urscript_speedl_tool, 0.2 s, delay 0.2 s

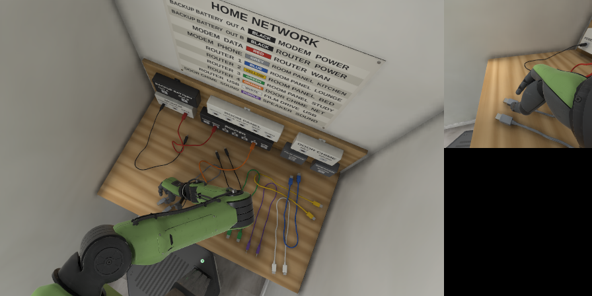R -245 1224 188, -43 83 -35, -62 2 79, 12, tips 15 28 124, 15 66 125, 6 44 74, -10 40 66. Base. Camera 2063, -1 95 31, 100 1 0

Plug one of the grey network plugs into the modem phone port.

speedl(in_tool([-0.015, -0.002, 0.056, -0.12, -0.23, 0.09]), a=5)
rq_move(224)
set_thumb([0.000, 0.000, 0.000])
set_index([0.000, 0.000, 0.000])
set_middle([0.000, 0.000, 0.000])
set_ring([0.000, 0.000, 0.000])
set_base([0.000, 0.000, 0.00])
